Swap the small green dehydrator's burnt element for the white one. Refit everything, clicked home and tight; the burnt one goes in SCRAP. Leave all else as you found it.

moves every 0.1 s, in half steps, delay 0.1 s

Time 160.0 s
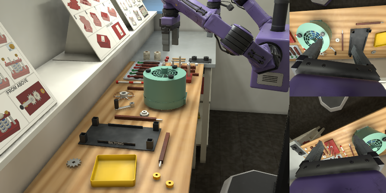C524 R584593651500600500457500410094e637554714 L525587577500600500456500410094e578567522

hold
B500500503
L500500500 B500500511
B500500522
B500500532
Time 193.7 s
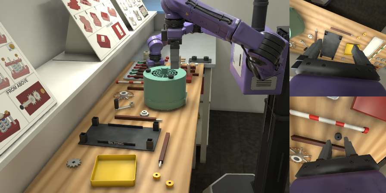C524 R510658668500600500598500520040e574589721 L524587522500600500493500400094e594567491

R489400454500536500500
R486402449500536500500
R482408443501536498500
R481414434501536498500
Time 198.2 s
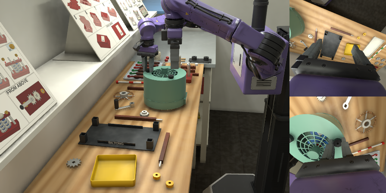C524 R500630625500600500403500523025e560575683 L523587522500600500493500400094e594567491

R501500496500370500500
R501500496500370500500
R501500496500368500500
R501500496500368500500
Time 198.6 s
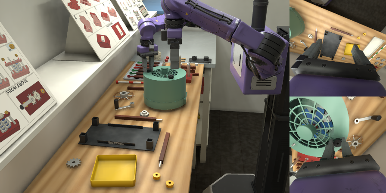C524 R500630625500600500419500441025e560574682 L523587522500600500493500400094e594567491

R503500497500370500500
R503500497500378500500
R503500497500418500500
R503500499500462500500
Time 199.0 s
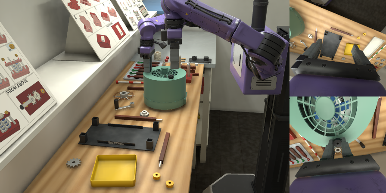C524 R500630625500600500488500401025e560574682 L523588522500600500493500400094e594567491

hold
hold
R503500499498500499500
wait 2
R503500499498502499514
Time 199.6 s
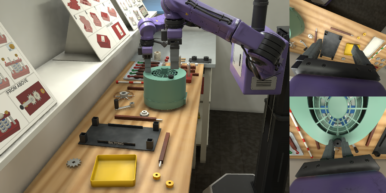C524 R500630625500600501497501400025e560574682 L523588522500600500493500400094e594567491

hold
hold
hold
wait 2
R500500500500526500500
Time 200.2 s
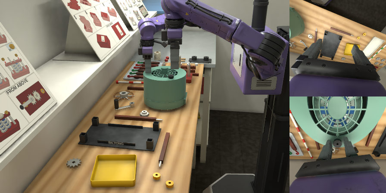C524 R500630624500600500497500400039e560574682 L524588522500600500493500400094e594567491

R500500500500570500500
R500500500500606500500
R500500500500622500500
R500500500500626500500
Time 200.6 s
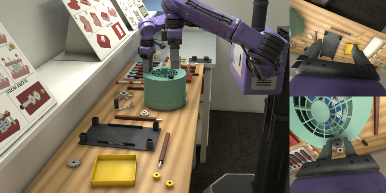C524 R500630624500600500442500418039e560574682 L524588522500600500493500400094e594567491

R500500500500626500500
R500500500500626500500
R502500501500626500500
R502500501500626500500
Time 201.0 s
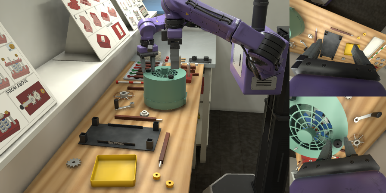C524 R500630624500600500401500488039e560575683 L523588522500600500493500400094e594567491

R499500502500626500500
R499500502500626500500
R500500500502626501500
R500500500502626501500
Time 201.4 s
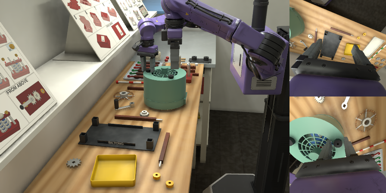C524 R500630624501600500425500566039e560576683 L523588522500600500493500400094e594567491

R500500500500626500500
R500498500499626502500
R502500501500626500500
R502500501500626500500
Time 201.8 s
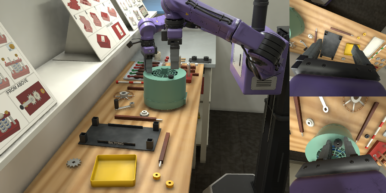C524 R500630624500600500499500600039e560576683 L524588522500600500493500400094e594567491

R500500500500626500500
R500500500500626500500
R500500500500626500500
R500500500500626500500
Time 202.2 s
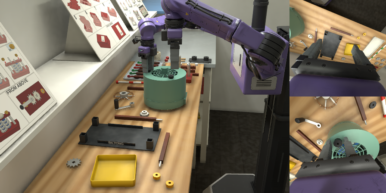C524 R500630624500600500574500568039e559578684 L524588522500600500493500400094e594567491

R500500500500626500500
R500500500500626500500
R502500501500626500500
R502500501500600500500
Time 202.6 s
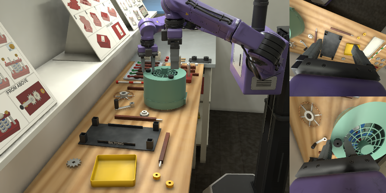C524 R500630624499600500600501490039e559579684 L524588522500600500493500400094e594567491

R502500501501556498500
R500500500500520500461
hold
hold
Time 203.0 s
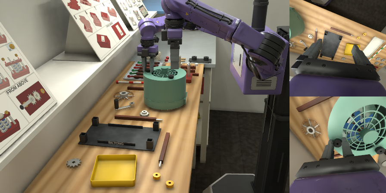C524 R500630624500600500594500466026e559579684 L523588522500600500493500400094e594567491

hold
R501500498500474500500
R501500498500430500500
R501500498500392500500
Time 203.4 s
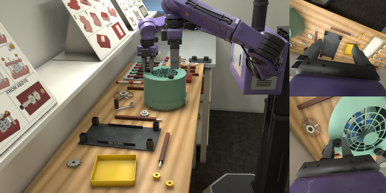C524 R500630624500600500599500484026e559579684 L524587522500600500493500400094e594567491

R501500498500376500500
R501500498500374500500
R500500500500374500500
R500500500500374500500
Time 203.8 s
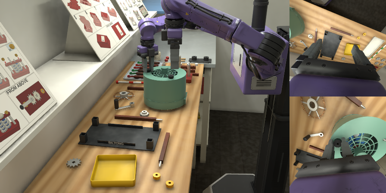C524 R500630624500600500579500562026e559578684 L524587522500600500493500400094e594567491

R501500498500374500500
R501500498500374500500
R501500498500374500500
R501500498500374500500
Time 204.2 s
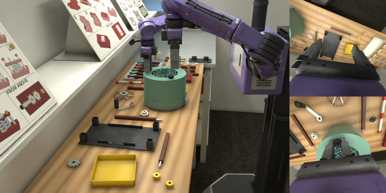C524 R500630625500600500507500600026e560576683 L524587522500600500493500400094e594567491

R501500498500374500500
R501500498500374500500
R501500498500374500500
R501500498500374500500
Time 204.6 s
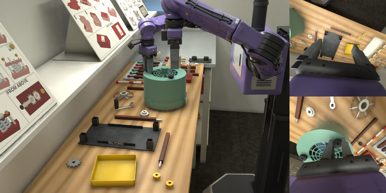C524 R500630625500600500431500572026e560576683 L523587522500600500493500400094e594567491

R501500498500374500500
R501500498500374500500
R501500498500372500500
R501500498500372500500
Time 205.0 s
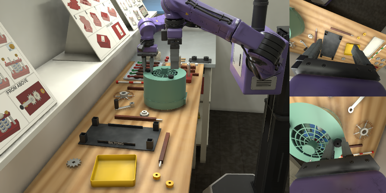C524 R500630625500600500400500496026e560575683 L523587522500600500493500400094e594567491

R501500498500374500500
R501500498500374500500
R501500498500374500500
R501500498500374500500
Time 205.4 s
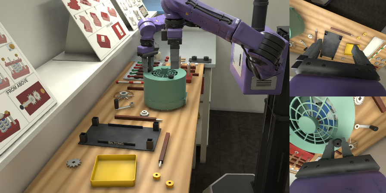C524 R500630625500600500436500423026e560574682 L523587522500600500493500400094e594567491

R501500498500374500500
R501500498500400500500
R501500498500444500500
R501500498500480500500
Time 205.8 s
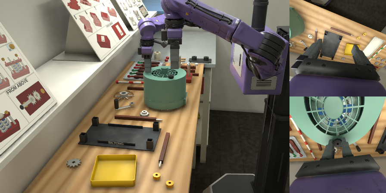C524 R500630625500600500496500400026e561574682 L523588522500600500493500400094e594567491

hold
hold
R503500499500502500513
hold
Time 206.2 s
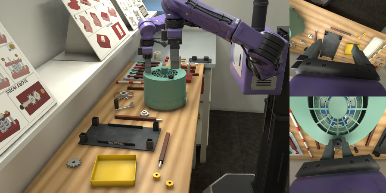C524 R500630624500600500498500400035e561574682 L523587522500600500493500400094e594567491

hold
hold
R499500502500508500500
R499500502500546500500
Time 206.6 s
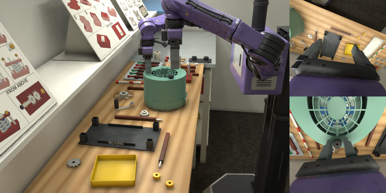C524 R500630624500600500496500400039e561574682 L524588522500600500493500400094e594567491

R500500500500590500500
R500498500500618500500
R500498500499624502500
R500500500499626502500
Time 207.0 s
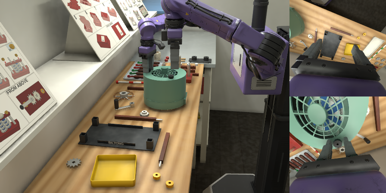C524 R500630624500600500434500425039e560574682 L524588522500600500493500400094e594567491

R500500500500626500500
R500500500500626500500
R500500500500626500500
R500500500500626500500
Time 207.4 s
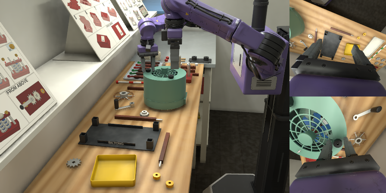C524 R500630624500600500400500499039e560575682 L523588522500600500493500400094e594567491

R500500500500626500500
R500500500499626502500
R502500501499626502500
R502500501500626500500
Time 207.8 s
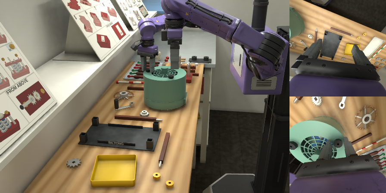C524 R500630624500600500432500573039e560575683 L523588522500600500493500400094e594567491

R500500500500626500500
R500500500500626500500
R500500500500626500500
R499500502500626500500
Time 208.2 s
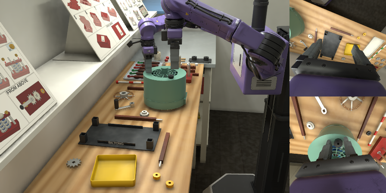C524 R500630624500600500509500600039e560576683 L523588522500600500493500400094e594567491

R500500500500626500500
R500500500500626500500
R502500501500626500500
R502500501500626500500
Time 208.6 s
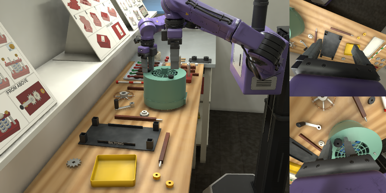C524 R500630624500600500580500560039e559577684 L524588522500600500493500400094e594567491

R500500500500626500500
R500498500500626500500
R500498500500618500500
R500500500500580500500
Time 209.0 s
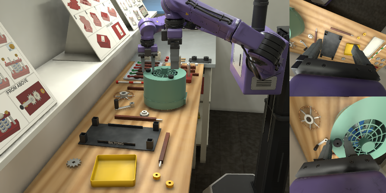C524 R500630624500600500598500482039e559578684 L524588522500600500493500400094e594567491

R500502500500536500461
hold
hold
hold
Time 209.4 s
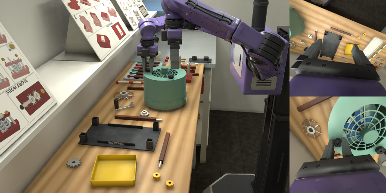C524 R500630624500600500594500466026e559579684 L523588522500600500493500400094e594567491

R502500501500492500500
R502500501500454500500
R502500501500410500500
R502500501500382500500
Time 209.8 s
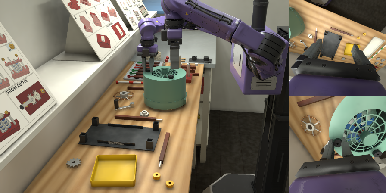C524 R500630624500600500600500493026e559578684 L523588522500600500493500400094e594567491

R502500501501374498500
R500500500501374498500
R500500500500374500500
R500500500500374500500
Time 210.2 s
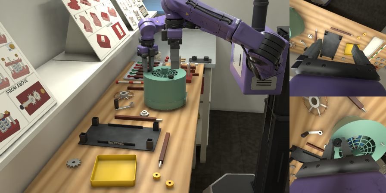C524 R500630624500600500572500570026e559577684 L524587522500600500493500400094e594567491

R500500500500374500500
R500500500500374500500
R500500500500374500500
R500500500500374500500
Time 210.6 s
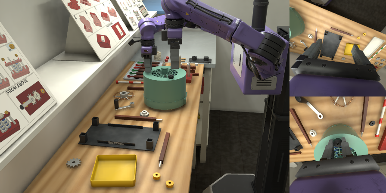C524 R500630625500600500497500600026e560576683 L524587522500600500493500400094e594567491

R498500499500374500500
R499500497500374500500
R499500497500374500500
R499500497500374500500
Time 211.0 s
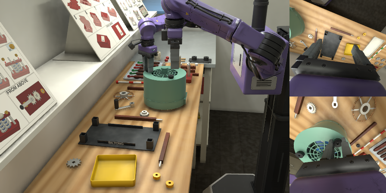C524 R500630625500600500424500565026e560575683 L524587522500600500493500400094e594567491

R501500498500374500500
R501500498500374500500
R501500498500374500500
R501500496500374500500
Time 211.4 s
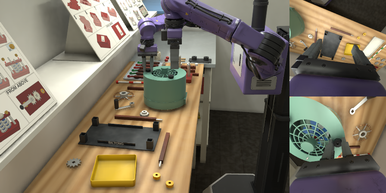C524 R500630625500600500401500487026e560574683 L523588522500600500493500400094e594567491

R501498496500374500500
R501500496500374500500
R501500496500374500500
R503500497498372499500
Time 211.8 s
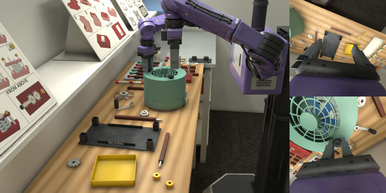C524 R500630625500600501444500417026e560574682 L523588522500600500493500400094e594567491

R503500497498380499500
R503500499500420500500
R503500499500464500500
hold
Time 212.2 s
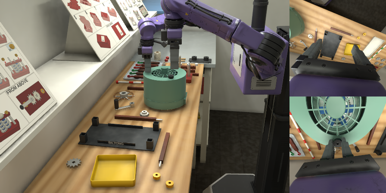C524 R500630625500600501497501400026e561574682 L523588522500600500493500400094e594567491

hold
hold
R503500499498500499513
hold
hold
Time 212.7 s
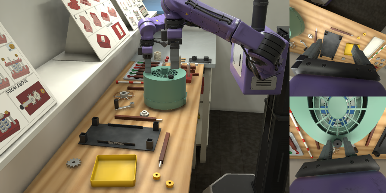C524 R500630624500600500498500400039e561574682 L524588522500600500493500400094e594567491

R500498500500502500500
R500500500500528500500
R500500500500574500500
R500500500500612500500
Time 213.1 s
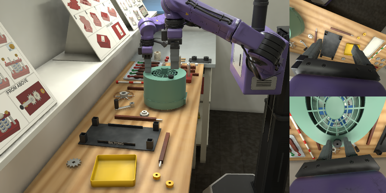C524 R500630624500600500478500403039e561574682 L524588522500600500493500400094e594567491

R500498500500628500500
R500500500500632500500
R500500500500632500500
R500500500500632500500
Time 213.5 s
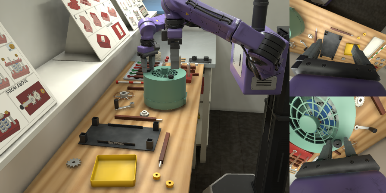C524 R500630624500600500412500453039e560574682 L524588522500600500493500400094e594567491

R502498501500632500500
R502500501500634500500
R499500502500634500500
R499500502500632500500
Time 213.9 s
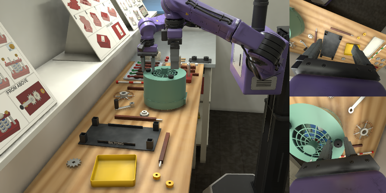C524 R500630624500600500408500539039e560575683 L524588522500600500493500400094e594567491

R500500500500632500500
R500500500500632500500
R500500500500632500500
R500500500500632500500
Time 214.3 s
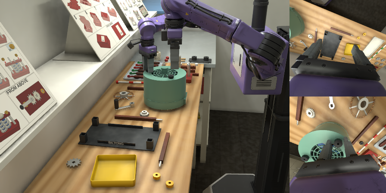C524 R500630624500600500471500596039e560576683 L524588522500600500493500400094e594567491

R502500501502632501500
R502500501502632501500
R500500500500632500500
R500500500500632500500
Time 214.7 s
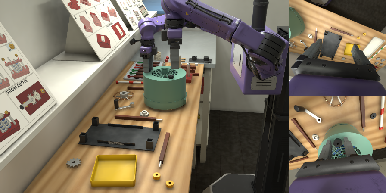C524 R500630624500600500555500583039e560577683 L524588522500600500493500400094e594567491

R500500500500632500500
R500500500500606500500
R500500500500560500500
R500500500500522500461
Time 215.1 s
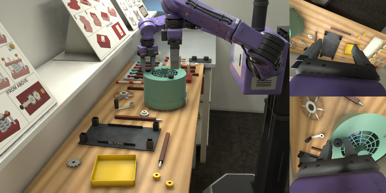C524 R500630624500600500596500529039e559577684 L524588522500600500493500400094e594567491

hold
hold
R500498500500498500500
R500498500500472500500
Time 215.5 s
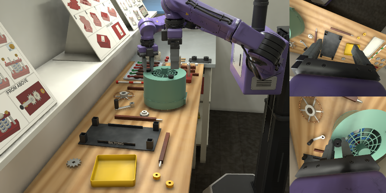C524 R500630624500600500596500527026e559578683 L524588522500600500493500400094e594567491

R500498500500428500500
R500498500500390500500
R500498500500374500500
R500498500500372500500
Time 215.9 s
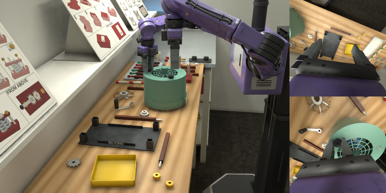C524 R500630624500600500563500578026e560577683 L524587522500600500493500400094e594567491

R500498500500372500500
R500498500500372500500
R500498500500370500500
R498498499500370500500
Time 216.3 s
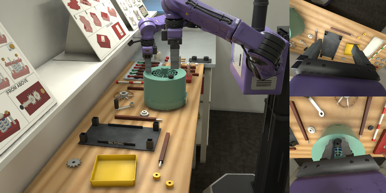C524 R500630625500600500483500599026e560576683 L524587522500600500493500400094e594567491

R499498497500370500500
R499498497500370500500
R499498497500370500500
R501498498500372500500
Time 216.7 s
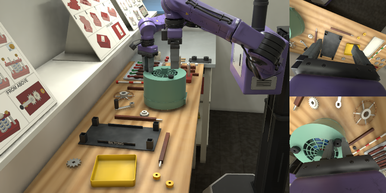C524 R500630625500600500414500551026e560575683 L524587522500600500493500400094e594567491

R501498498500372500500
R501498498500372500500
R501498496500370500500
R501496496500370500500
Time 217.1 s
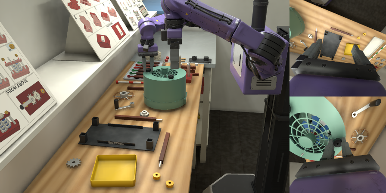C524 R500630625500600500405500469026e560574683 L523588522500600500493500400094e594567491

R501496496500370500500
R501494496500370500500
R503494497500370500500
R503496499500396500500
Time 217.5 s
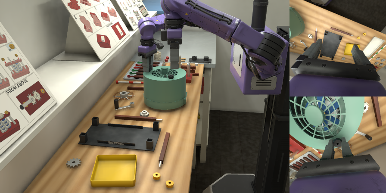C524 R500629624500600500462500408026e561573682 L523588522500600500493500400094e594567491

R503498499500442500500
hold
hold
hold
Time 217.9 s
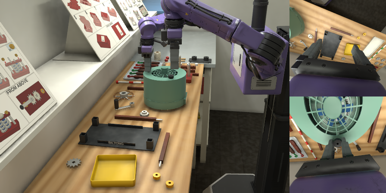C524 R500629624499600500486500401026e561573682 L523588522500600500493500400094e594567491

R504476506498518499500
R507458517498540499500
R515458548501572498500
R523480578501596498500
